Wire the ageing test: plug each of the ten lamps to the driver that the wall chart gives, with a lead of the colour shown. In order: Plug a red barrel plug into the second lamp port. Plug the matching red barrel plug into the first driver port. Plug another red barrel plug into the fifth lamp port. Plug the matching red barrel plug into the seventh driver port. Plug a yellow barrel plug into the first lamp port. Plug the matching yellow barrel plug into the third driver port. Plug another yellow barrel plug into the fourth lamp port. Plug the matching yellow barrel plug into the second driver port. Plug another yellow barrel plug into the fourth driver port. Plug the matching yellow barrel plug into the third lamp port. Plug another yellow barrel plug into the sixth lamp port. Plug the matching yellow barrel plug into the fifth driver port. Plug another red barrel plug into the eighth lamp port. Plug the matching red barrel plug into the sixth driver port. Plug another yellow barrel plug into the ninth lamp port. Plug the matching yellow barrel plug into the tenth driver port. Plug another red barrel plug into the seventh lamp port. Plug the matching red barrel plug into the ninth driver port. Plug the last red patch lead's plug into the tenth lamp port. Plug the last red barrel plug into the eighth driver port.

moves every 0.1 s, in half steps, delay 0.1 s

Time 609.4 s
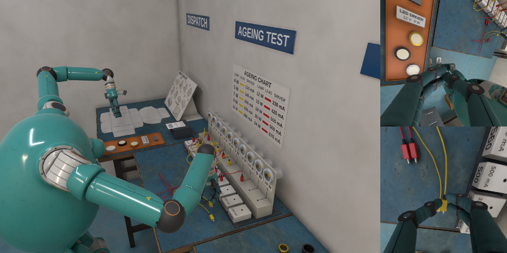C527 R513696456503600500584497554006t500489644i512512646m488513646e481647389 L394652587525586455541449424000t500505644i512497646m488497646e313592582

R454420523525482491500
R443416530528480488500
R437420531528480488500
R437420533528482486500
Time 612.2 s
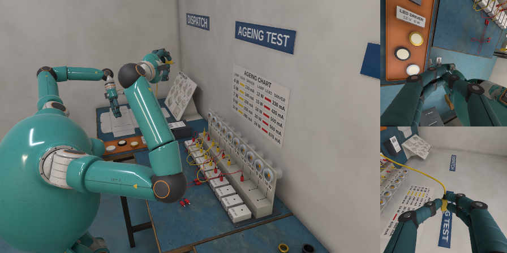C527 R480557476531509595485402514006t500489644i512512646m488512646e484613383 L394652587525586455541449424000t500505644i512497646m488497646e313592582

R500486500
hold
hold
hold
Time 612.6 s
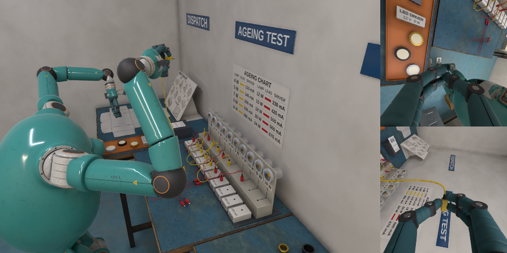C527 R480554476531509595485402514006t500489644i512512646m488512646e484610384 L394652587525586455541449424000t500505644i512497646m488497646e313592582

hold
hold
hold
hold
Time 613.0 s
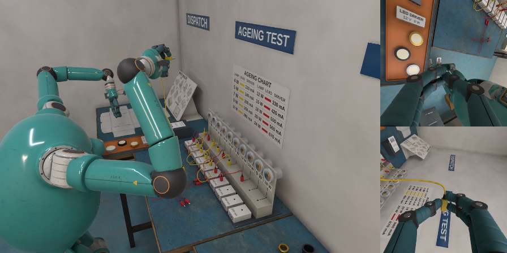C527 R480554476531509595485402514006t500489644i512512646m488512646e484610384 L394652587525586455541449424000t500505644i512497646m488497646e313592582

hold
hold
hold
hold
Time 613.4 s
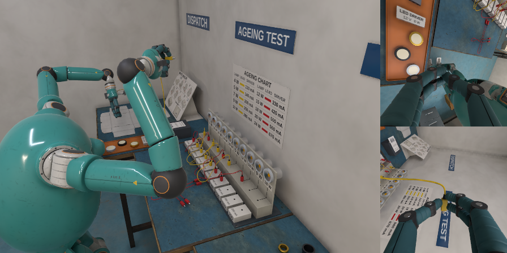C527 R480554476531509595485402514006t500489644i512512646m488512646e484610384 L394652587525586455541449424000t500505644i512497646m488497646e313592582

hold
hold
hold
hold
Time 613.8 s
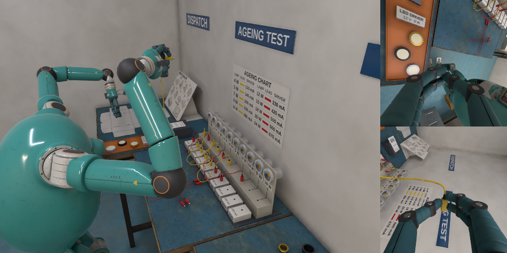C527 R480554476531509595485402514006t500489644i512512646m488512646e484610384 L394652587525586455541449424000t500505644i512497646m488497646e313592582

hold
hold
hold
hold
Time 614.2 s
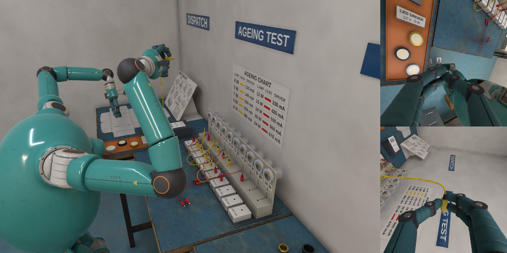C527 R480554476531509595485402514006t500489644i512512646m488512646e484610384 L394652587525586455541449424000t500505644i512497646m488497646e313592582

hold
hold
hold
hold
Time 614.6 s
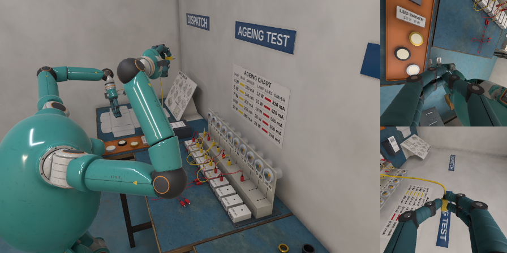C527 R480554476531509595485402514006t500489644i512512646m488512646e484610384 L394652587525586455541449424000t500505644i512497646m488497646e313592582

hold
hold
hold
hold
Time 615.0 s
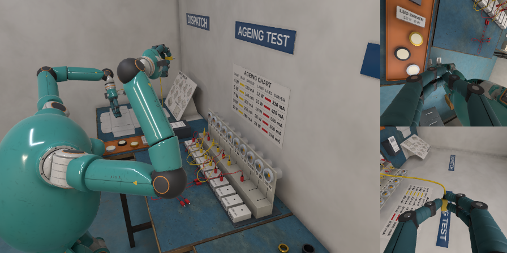C527 R480554476531509595485402514006t500489644i512512646m488512646e484610384 L394652587525586455541449424000t500505644i512497646m488497646e313592582

hold
hold
hold
hold
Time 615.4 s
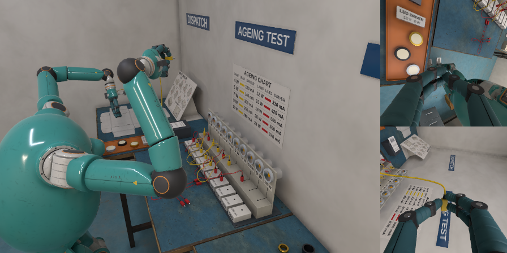C527 R480554476531509595485402514006t500489644i512512646m488512646e484610384 L394652587525586455541449424000t500505644i512497646m488497646e313592582

hold
hold
hold
hold
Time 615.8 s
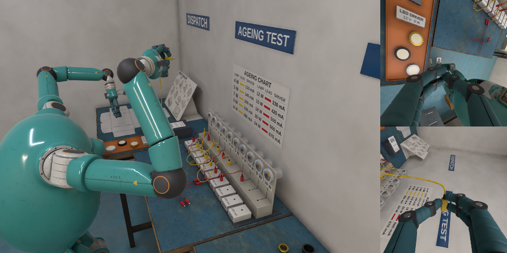C527 R480554476531509595485402514006t500489644i512512646m488512646e484610384 L394652587525586455541449424000t500505644i512497646m488497646e313592582

hold
hold
hold
hold
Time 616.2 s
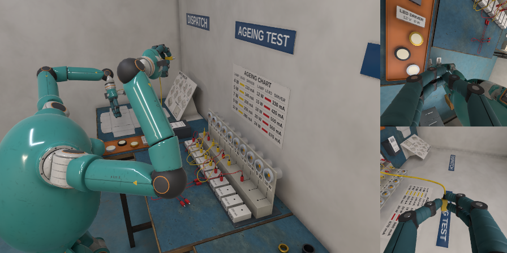C527 R480554476531509595485402514006t500489644i512512646m488512646e484610384 L394652587525586455541449424000t500505644i512497646m488497646e313592582

hold
hold
hold
hold
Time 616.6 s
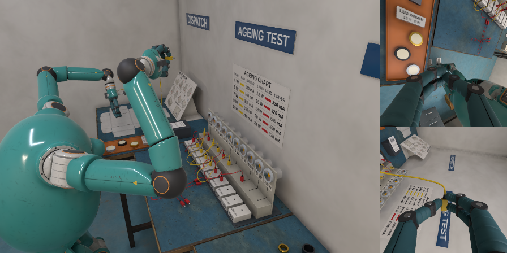C527 R480554476531509595485402514006t500489644i512512646m488512646e484610384 L394652587525586455541449424000t500505644i512497646m488497646e313592582

hold
hold
hold
hold
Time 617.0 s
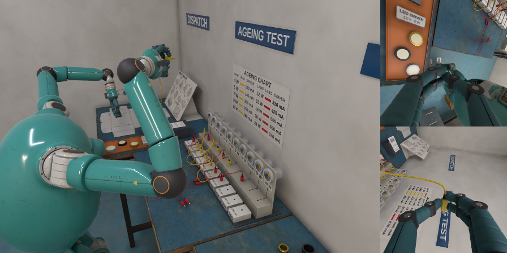C527 R480554476531509595485402514006t500489644i512512646m488512646e484610384 L394652587525586455541449424000t500505644i512497646m488497646e313592582

hold
hold
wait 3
R502504491496498501500
R503512483492498502500
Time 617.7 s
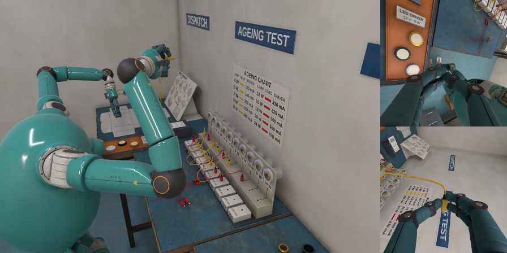C527 R480554476531509595485402514006t500489644i512512646m488512646e484610384 L394652587525586455541449424000t500505644i512497646m488497646e313592582

R507522472485500505500
R509530462479500506500
R507532456475498507500
R509536453475498509500
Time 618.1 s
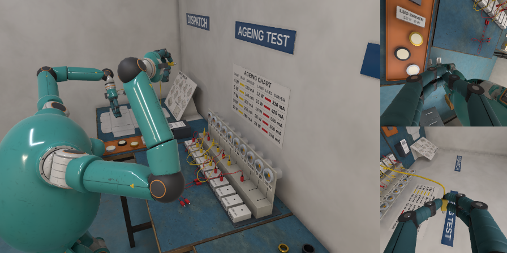C527 R481558471530517594488403522006t500489644i512512646m488512646e482610379 L394652587525586455541449424000t500505644i512497646m488497646e313592582

R509536453475498509500
R509536453473498509500
R509536453473498509500
R511536453473498507500
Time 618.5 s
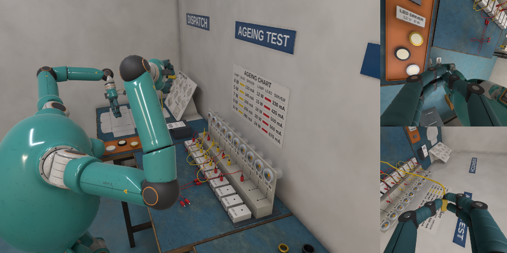C527 R483567460526538589493409541006t500489644i512512646m488512646e479610373 L394652587525586455541449425000t500505644i512497646m488497646e313592582

R511536455473498507500
R509534455473498509500
R509536453473500509500e477486468
R509538455475500507500e461480449
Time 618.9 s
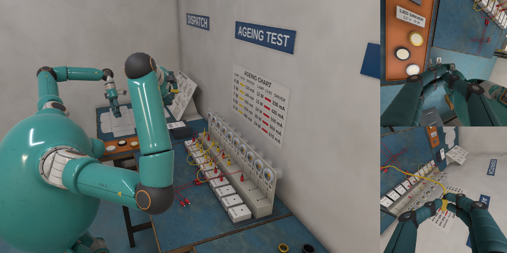C527 R485575449521556580498418558006t500489644i512512646m488512646e476609369 L394652587525586455541449425000t500505644i512497646m488497646e313592582

R511542463477498507500e462484453
R513544473483498505500e481502475
R518550486491500504500
R518556498495500503500
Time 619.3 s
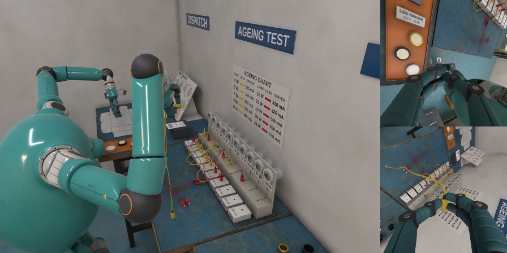C527 R487584441518569570501429570006t500489644i512512646m488512646e470607360 L394652587525586455541449424000t500505644i512497646m488497646e313592582

R515540503
R511526504
R518532507502504500500
R529550513504508501500
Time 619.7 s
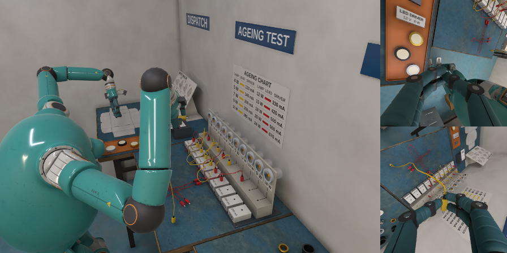C527 R490593441517571569502430572006t500489644i512512646m488512646e471614361 L394652587525586455541449424000t500505644i512497646m488497646e313592582

R542568518507520507500
R551578522515532511500
R556584528524542516500
R561584529530550518500
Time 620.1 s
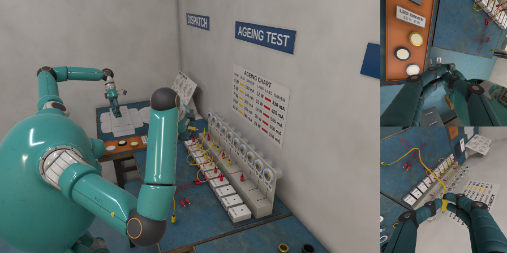C527 R499607444523567570515426566006t500489644i512512646m488512646e471627360 L394652587525586455541449424000t500505644i512497646m488497646e313592582

R563582530535554522500
R565578532539554523500
R568578533541552522500
R568578533545548522500
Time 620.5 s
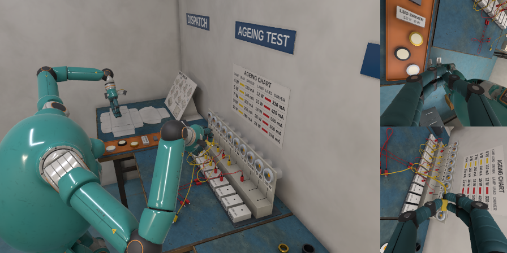C527 R513625451542555572547419535006t500489644i512512646m488512646e467646361 L394652587525586455541449424000t500505644i512497646m488497646e313592582

R570578533547546521500
R570578533549546521500e467612568
R570578533553542522500
R570580533555540522500
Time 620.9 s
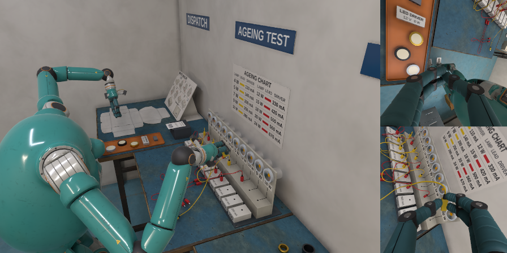C527 R528641458559539571564424488006t500489644i512512646m488512646e461667371 L394652587525586455541449424000t500505644i512497646m488497646e313592582

R569582531557536519500
R567586529558534517500
R562590526560530517500
R556592526558526515500
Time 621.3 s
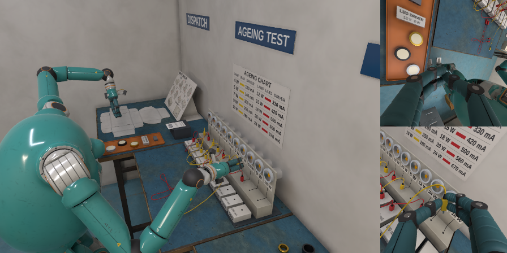C527 R542659465573520565565449443006t500489644i512512646m488512646e449688391 L394652587525586455541449424000t500505644i512497646m488497646e313592582

R547588521549522511500
R538580517540516508500
R527564513525510505500
R518548509513506502500
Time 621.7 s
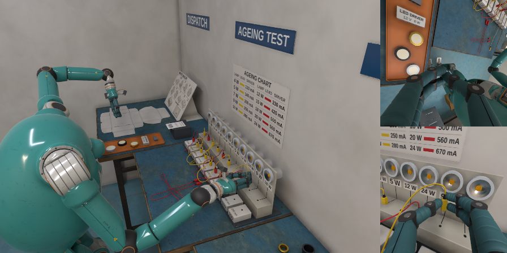C527 R552677469582505557557481420006t500489644i512512646m488512646e439695406 L394652587525586455541449424000t500505644i512497646m488497646e313592582

R509528504
R504516501502500502500
hold
hold
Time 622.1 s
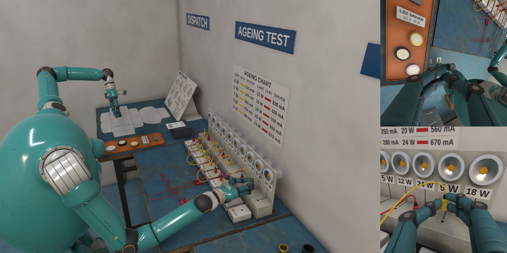C527 R555684470583502556555486418006t500489644i512512646m488512646e439695407 L394652587525586455541449424000t500505644i512497646m488497646e313592582

R500500500
hold
hold
R500504500
R500510500
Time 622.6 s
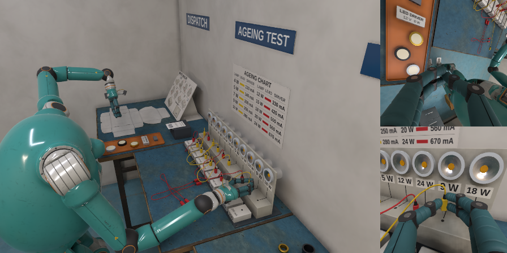C527 R555684470583502556555487418006t500489644i512512646m488512646e440695407 L394652587525586455541449424000t500505644i512497646m488497646e313592582

R500516498
R500518498
R500518500
R500516500
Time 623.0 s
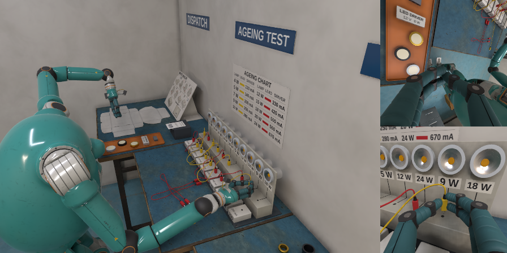C527 R555688470583502556555487418006t500489644i512512646m488512646e439695405 L394652587525586455541449424000t500505644i512497646m488497646e313592582

R500512500
R500508500
hold
hold
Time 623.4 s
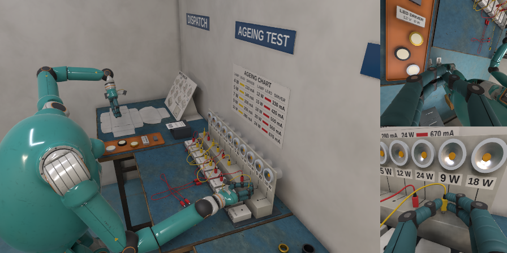C527 R555690470583502556555487418006t500489644i512512646m488512646e440695404 L394652587525586455541449424000t500505644i512497646m488497646e313592582

hold
Rt500510496i500491497m500490496
R498504500t500511496
R498508500
R498514500t500511495i500490496m500489496
R498518500500500500500
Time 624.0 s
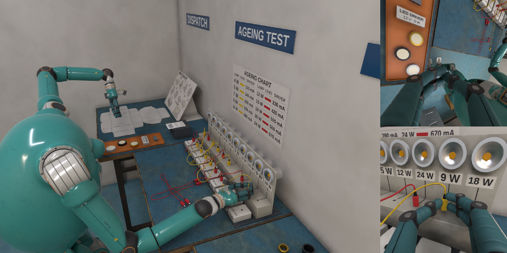C527 R554690470583502556555487418005t500490644i512512646m488513647e440695404 L394652587525586455541449424000t500505644i512497646m488497646e313592582

R500522500
R500524500
R500524500
R500518500
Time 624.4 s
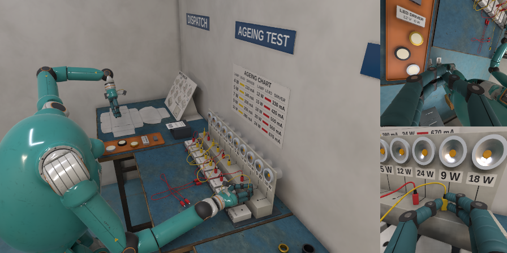C527 R554692470583501555555486418005t500490644i512512646m488513647e440694402 L394652587525586455541449424000t500505644i512497646m488497646e313592582

hold
R500510500
R500502500
hold
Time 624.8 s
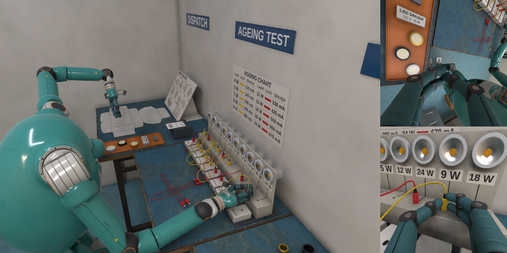C527 R554692470583501556555486418005t500490644i512512646m488513647e440694402 L394652587525586455541449425000t500505644i512497646m488497646e313592582

R500502500
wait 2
Rt500509496i500491497m500490496
Rt500505498i500495498m500494497
Rt500496500i500503499m500502499
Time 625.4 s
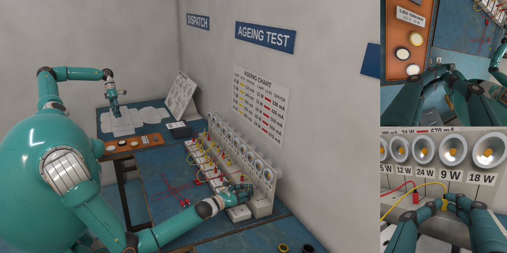C527 R554692470583502556555486418005t500490644i512512646m488513647e440695403 L394652587525586455541449424000t500505644i512497646m488497646e313592582

Rt500490501i500508500m500507500
Rt500489501i500508500m500507500
Ri500508501m500506500
Rt500497500i500503500m500503500
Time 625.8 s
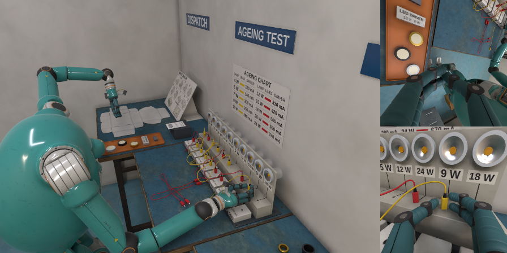C527 R554692470583502556555486418021t500480645i512519646m488519647e440695403 L394652587525586455541449424000t500505644i512497646m488497646e313592582

Ri500501500m500501500
hold
R498500500
R498498498
R493496495
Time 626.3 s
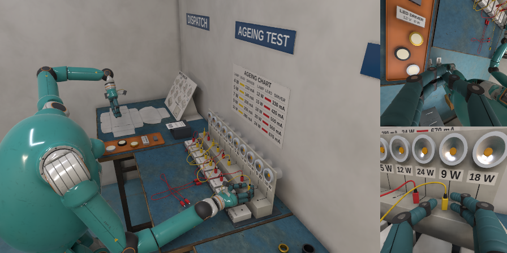C527 R554692470583502556555487418024t500479645i512521646m488520646e440695403 L394652587525586455541449424000t500505644i512497646m488497646e313592582

R488492492
R488490490
R486488491
R475478489498500502500
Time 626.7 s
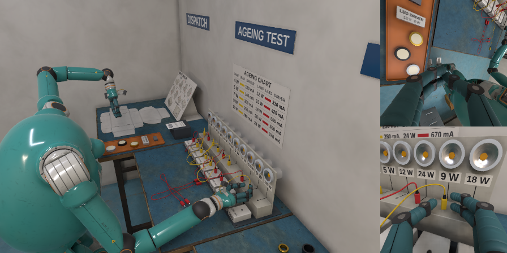C527 R552690468583502556555486418024t500479645i512521646m488520646e437696403 L394652587525586455541449424000t500505644i512497646m488497646e313592582

R462464481493500507500
R446448472487500519500
R434440466481500528500e472508522
R426440466475500538500e509496486
